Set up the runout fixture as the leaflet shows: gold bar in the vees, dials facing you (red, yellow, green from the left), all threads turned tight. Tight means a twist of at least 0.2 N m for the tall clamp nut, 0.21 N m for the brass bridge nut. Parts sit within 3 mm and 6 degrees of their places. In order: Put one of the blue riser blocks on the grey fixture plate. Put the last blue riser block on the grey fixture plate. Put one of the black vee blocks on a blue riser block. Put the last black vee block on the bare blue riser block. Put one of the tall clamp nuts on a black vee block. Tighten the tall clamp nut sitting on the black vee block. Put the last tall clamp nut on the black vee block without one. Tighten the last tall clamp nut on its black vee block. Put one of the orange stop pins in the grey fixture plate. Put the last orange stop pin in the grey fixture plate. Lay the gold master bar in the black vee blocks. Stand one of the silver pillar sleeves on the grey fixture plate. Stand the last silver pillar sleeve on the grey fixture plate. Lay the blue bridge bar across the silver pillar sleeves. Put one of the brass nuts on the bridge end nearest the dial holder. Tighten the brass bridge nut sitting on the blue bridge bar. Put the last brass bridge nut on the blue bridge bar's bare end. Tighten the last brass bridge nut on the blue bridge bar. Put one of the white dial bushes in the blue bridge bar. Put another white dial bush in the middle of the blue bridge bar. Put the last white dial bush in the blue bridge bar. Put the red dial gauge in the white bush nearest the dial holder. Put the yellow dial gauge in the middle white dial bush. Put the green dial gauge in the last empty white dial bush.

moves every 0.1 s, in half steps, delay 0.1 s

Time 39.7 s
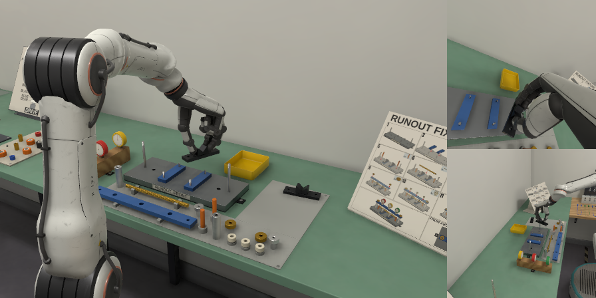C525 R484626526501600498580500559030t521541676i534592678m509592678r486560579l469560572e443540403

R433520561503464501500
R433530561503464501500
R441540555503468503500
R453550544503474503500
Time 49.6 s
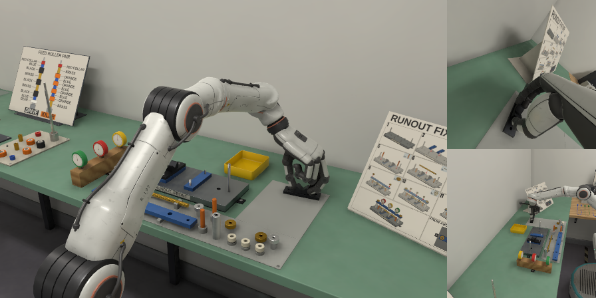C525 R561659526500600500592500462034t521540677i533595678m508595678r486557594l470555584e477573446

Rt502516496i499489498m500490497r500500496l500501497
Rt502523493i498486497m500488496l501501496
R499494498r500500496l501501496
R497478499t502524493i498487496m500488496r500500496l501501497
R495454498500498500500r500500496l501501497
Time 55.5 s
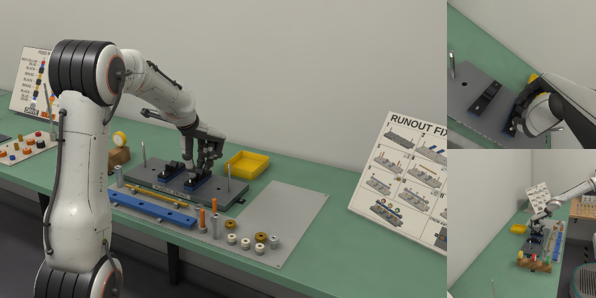C525 R482651535499600499550502586031t521540677i533592678m508592678r485561579l469560572e448543414

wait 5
R501498497t502517496i499491498m500493498
Rt500505499i500497499m500498499
Rt500499500i500501500m500501500r501500500l499500500
Rt500499500i500501500m500501500
Rt500499500i500502500m500502500
Rt500498500i500502500m500502500r499500500l501500500
Rt500495500i500504500m500504500r499499502l501500502
R499498498l502496504
Rt500498500r500497509l501498504
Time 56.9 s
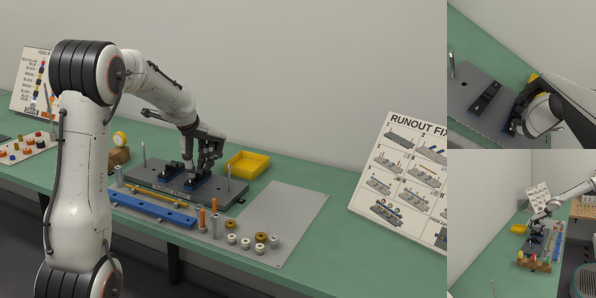C525 R482651535498600499550502586040t521536677i534597678m508597678r486560581l468560574e448543414

Rt500498500r500498505l501498507
R500494496t500503500i500497500m500497500r500498510l501498509
R499474494502498499500t501504500i500499500m500499500l501498506
R501454487502492499500t501512498i499495499m500495499r500500502l501500500
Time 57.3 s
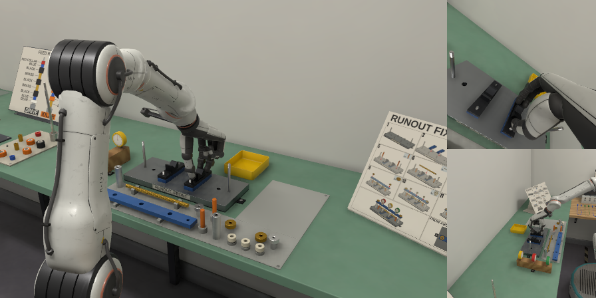C525 R482651535498600498550502587039t521537677i534597678m508597678r486557591l469555583e448543413

R502450469500482500500t502520495i499491498m500491497r500500496l501501496
R503460451500472500500t500498500i500498500m500498500r500500501l500500501
R504474442500466500500t499497501i500501501m500500501r500500502l500500502
R505486441501464502500t499489503i501503501m500503502r500500503
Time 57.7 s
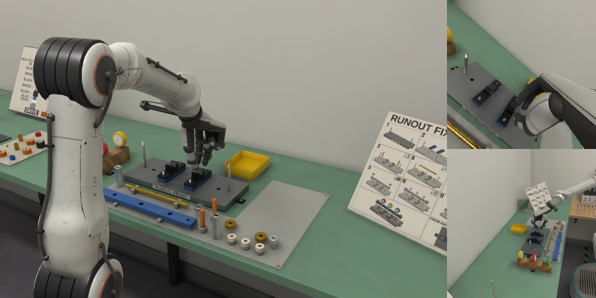C525 R483641528500600499536501593024t522547675i533592677m508592677r486557592l470555583e446541405

R505494441499464503500l501500501
R506496443499464503500r500500501
R504500444501464502500
R504504442500464500500
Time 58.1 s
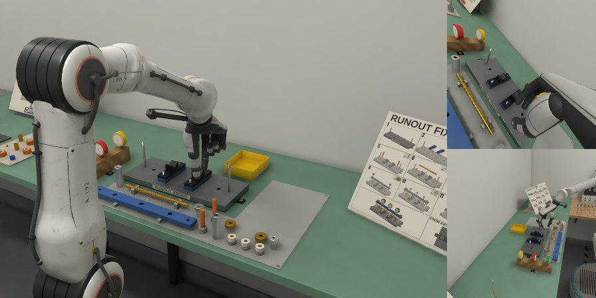C525 R484640516500600500508500600032t521540677i534593678m508593678r486557594l470555584e445539396

R505508439498464501500
R505512439499464503500
R504520444499464503500
R503528451498468501500
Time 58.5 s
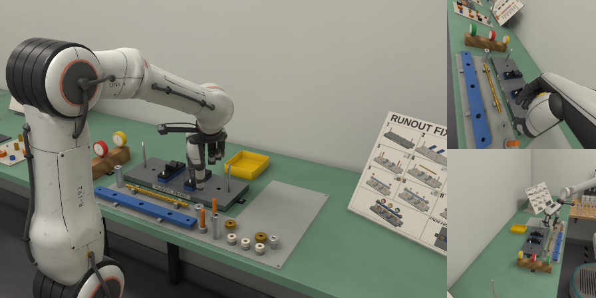C525 R485642503500600501481499598032t522540677i534593678m508593678r486557594l470555584e443539391

R501536462496478502500
R501538478496488502500
R501528487496492502500
hold
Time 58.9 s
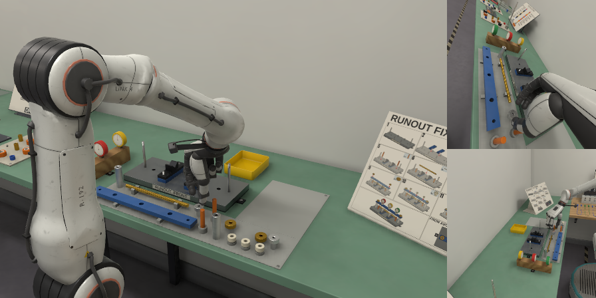C525 R485649496500600500466500594032t522540677i534593678m508593678r486557594l470555584e445539392

R501500497
hold
hold
hold
R498514501
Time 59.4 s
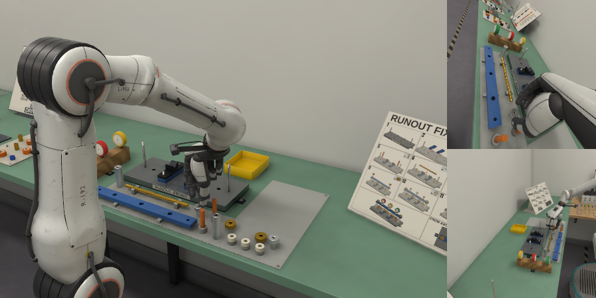C525 R485650496499600499465500594032t522540677i534593678m508593678r486557594l470555584e446539393

R499528503
R498532501
R500524500
R499520498
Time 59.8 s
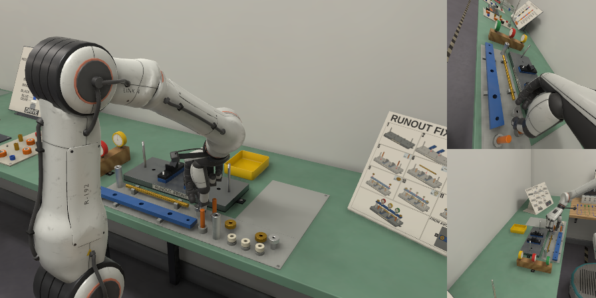C525 R485655496499600499465501594032t522540677i534593678m508593678r486557594l470555584e447540396

R501514497
hold
hold
hold
Rt500506500i500496500m500495500
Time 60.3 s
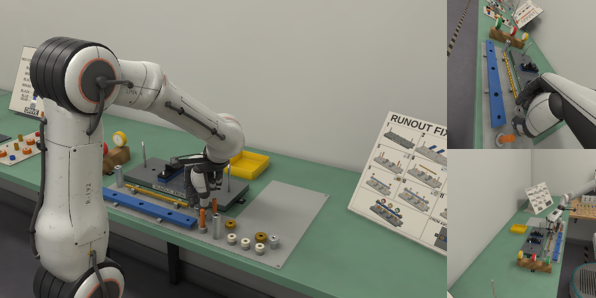C525 R485658496499600499465500594032t522540677i534593678m508593678r486557594l470555584e449540397

hold
Rt500505500i500496500m500495500
Rt500504500i500496500m500495500
Rt500504500i500496500m500495500
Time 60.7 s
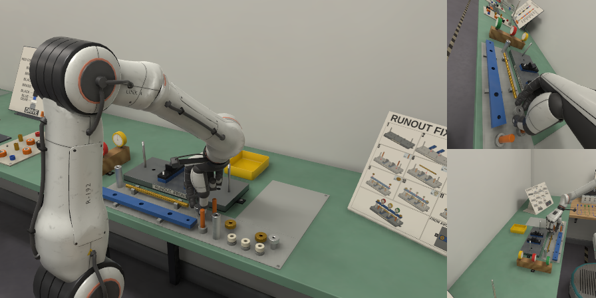C525 R485658496499600499465500594022t522545677i534589678m508588678r486557594l470555584e449540397

Rt499500500i500501500m500498500
R500500500t500506498i499498499m500498498r500500499l500500499
Rt501512496i499495498m500496497r500500496l500500497
Rt501513496i499494498m500495497l501500496
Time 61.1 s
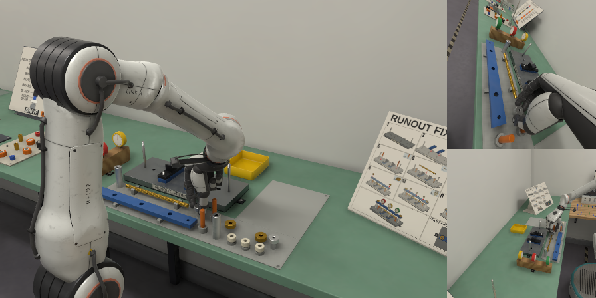C525 R485658496499600499465500594019t522547677i534588678m508586678r486557593l470555584e449540397

R499498498m500494498r500500496l501501496
R499488498r500500496l501501496
R498470501i499494499r500501496
R491454510500492500500t501512497r500501496l500501497
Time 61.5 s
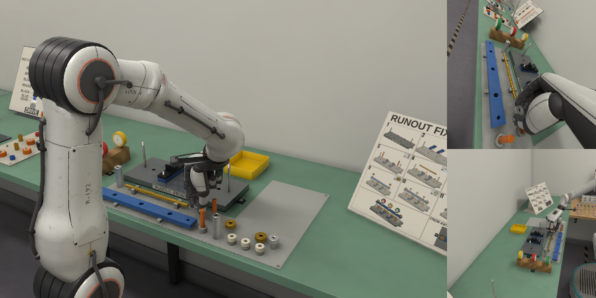C525 R485657496500600499465500594017t522548676i534588678m509586678r486557587l470556578e448540397

R482448525500478500500i499493498m500493497r500501496l500501497
R476454536500470500500t501513496r500501496l500501497
R474464541501466502500r499501497l500501497
R470474543501464502500r499501497
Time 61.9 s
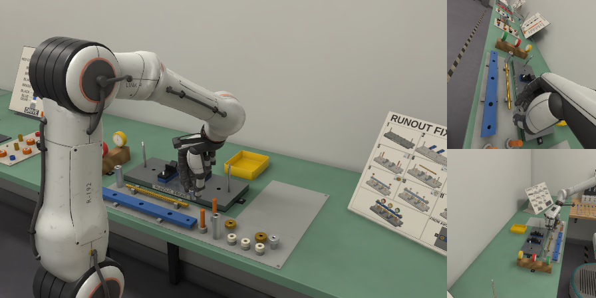C525 R481646503500600500450500586017t522548676i534587678m509586678r486558582l470558574e448540397

R472484540499466503500
R470488543499466503500r500502499l500501499
R472490542501466502500
R472494542501464502500
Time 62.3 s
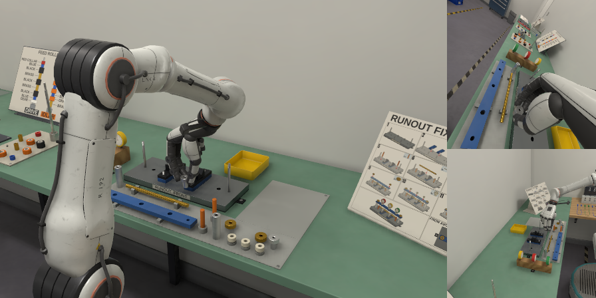C525 R474643512500600499429500570017t522548676i534587678m509586678r486559580l469559573e453542407

R470498541501464502500r499502499
R470500541501466502500
R470498541501466502500
R472498542500466500500
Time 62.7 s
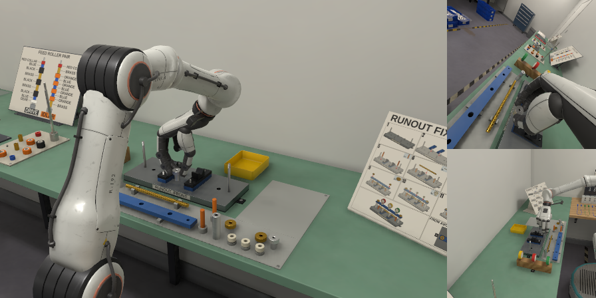C525 R468643521500600500412500548017t522548676i534587678m509586678r485561579l469560572e457547419

R472498542500466500500
R472498540501466502500
R471498539501466502500
R473500538500468500500
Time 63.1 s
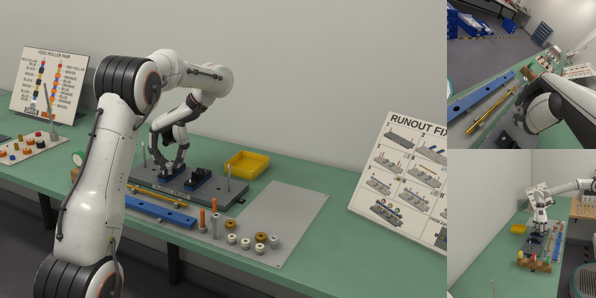C525 R461642531499600499403500523017t522548676i534587678m509586678r485561579l469560572e459554433

R475500534500472500500
R481500528501478502500
R486504519501484502500
R493504509500490500500
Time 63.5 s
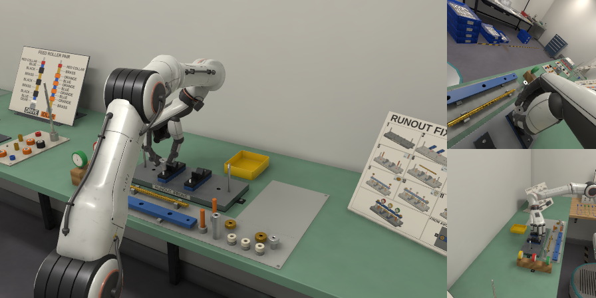C525 R456643538499600500400499503017t522548676i534587678m509586678r485561579l469560572e459563444

R498502501
R499498498
hold
hold
R502500499501500502500
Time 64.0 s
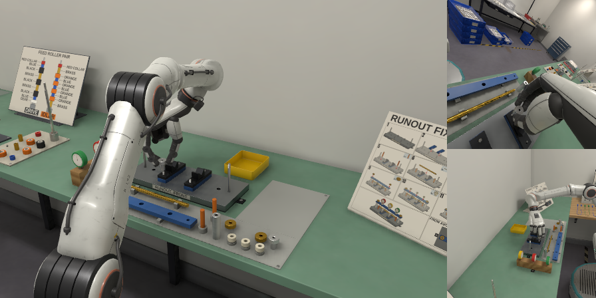C525 R455644539500600499400500500017t522548676i534587678m509586678r485561579l469560572e459565447

R504504500497500503500
R505506502497500503500
R503506501
R501506497
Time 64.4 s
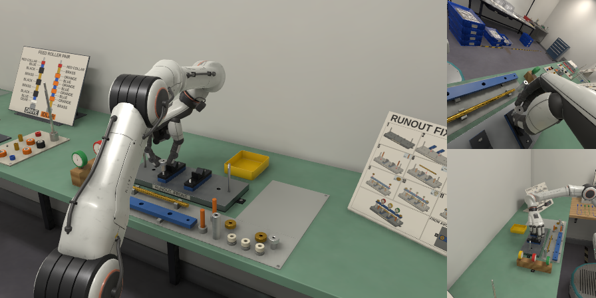C525 R456644540498600498400498500017t522548676i534587678m509586678r485561579l469560572e460567448

R500508496
R501508497
R501506497
R501504497
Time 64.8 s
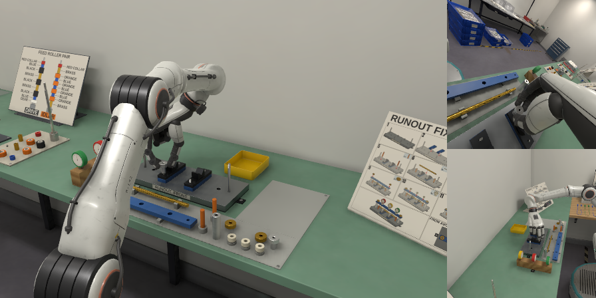C525 R456647540498600498400498500017t522548676i534587678m509586678r485561579l469560572e460567449

R501496497
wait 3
R502498499
hold
R502498499500502500500
R501498497500512500500
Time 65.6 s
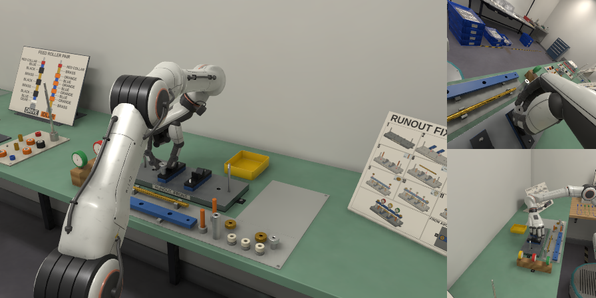C525 R456647540498600498400498500017t522548676i534588678m509585677r485561579l469560572e460567449

R501498497500522500500
R501498497500530500500
R503498497502536499500
R503496497504538500500
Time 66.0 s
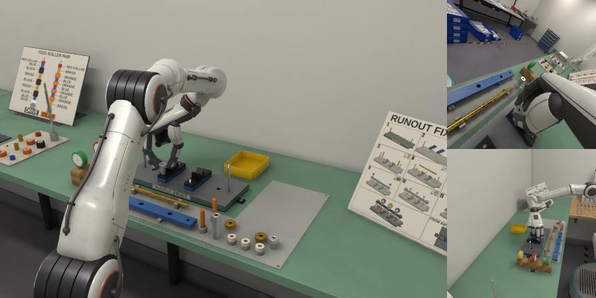C525 R456647539497600497402498518017t522548676i534588678m509585677r485561579l469560572e460563445

R503496497503538501500
R501498497502536499500
R500498496502534499500
R500496496502530499500
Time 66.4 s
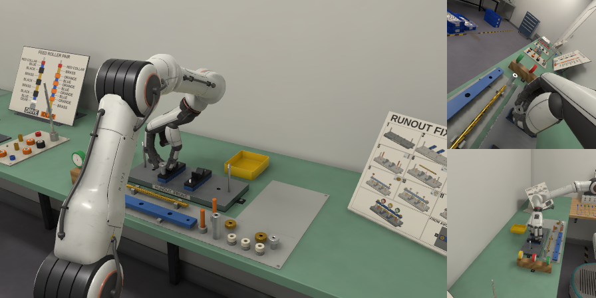C525 R456647539497600498411498545017t522548676i534588678m509585677r485561579l469560572e458556437

R501496497502524499500
R501494497504514498500
R501492497
hold
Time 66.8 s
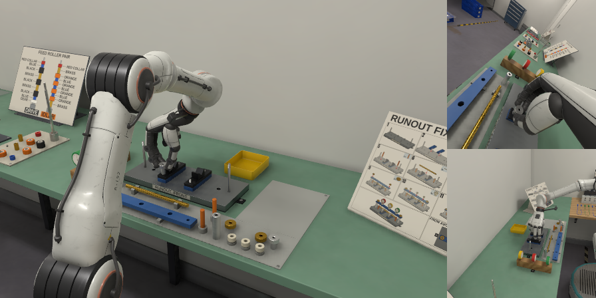C525 R456647539497600499419498558017t522548676i534588678m509585677r485561579l469560572e456552431

hold
R501498497
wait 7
Rt501509497i499494498m500495498
Rt500503499i499498499m500498499
Rt500499500i500501500m500501500r501500500l499500500
Rt500499500i500501500m500501500
Rt500498500i500502500m500502500
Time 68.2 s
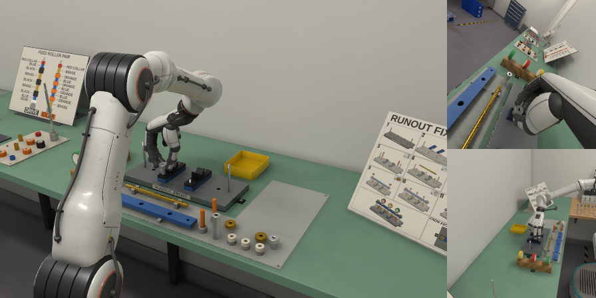C525 R456647539497600500419498558020t522547676i535590678m509587678r486561579l467559572e456552431

Rt500498500i500502500m500502500
Rt500496500i500504500m500504500r499500500l501500500
Rt500497500i500503500
Rt500497500i500501500m500503500r500498503l502498503
Rt500498500i499499500r500499505l501499505
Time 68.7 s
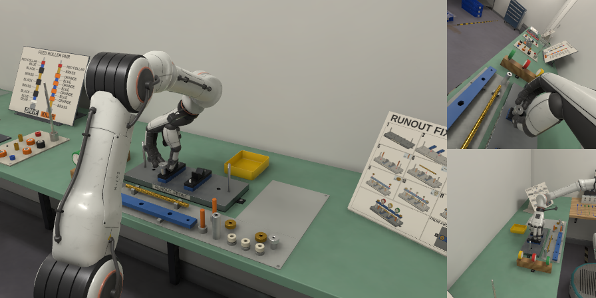C525 R456647539497600500419498558028t522543676i535594678m509591678r486561579l468560572e456552431

R497498497r500495507l501499506
R484496498499496498500t500498500r500498508l500499503
R469494498498494496500t500499501r500499507l502497505
R458496498500494496500r500501505l501498504
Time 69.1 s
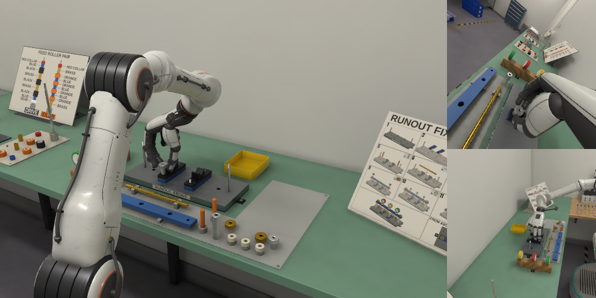C525 R455647539498600500418498557030t522541676i534593678m509592678r486557588l469558578e456552431

R456496499502494499500r500500503l501499504
R462498514501492502500t501508499
R474500531500492500500t498511498l500500502
R495500539500492500500t495512497
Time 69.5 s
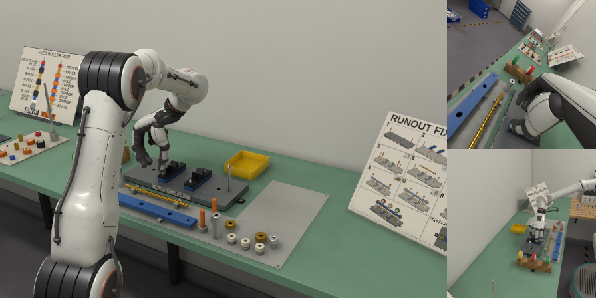C525 R447646539499600499415500553039t526532678i534593678m509592678r486557593l470555583e453552431

R517498536503492501500t490508497
R537496521503492501500t490501499
R541498500500494500500t495498500
R537498480500494500500t498496501
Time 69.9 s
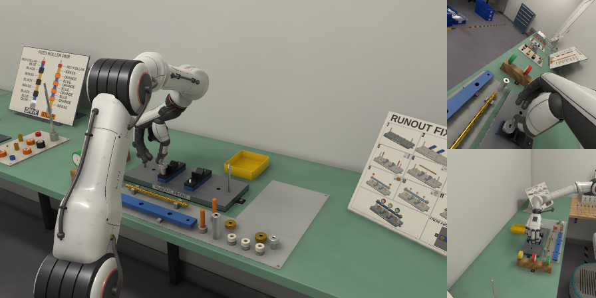C525 R447646546500600499413500549024t521547675i534593678m509592678r486557593l469555584e455557438

R522502465500492500500t500495501
R504502457500494500500t502494502
R483500460500494500500t506496502
R465498474500494500500t508499501
